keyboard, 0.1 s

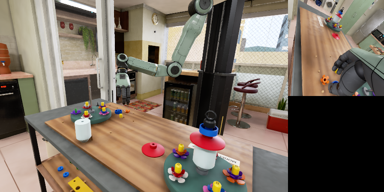R -104 256 826, -1 100 0, 15 0 -99, 37, tips 19 28 148, 31 84 150, 9 85 150, -13 48 79. Base. Camera 345, 1 26 96, 100 -3 0

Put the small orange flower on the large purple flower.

> d3 f8 s1 q3
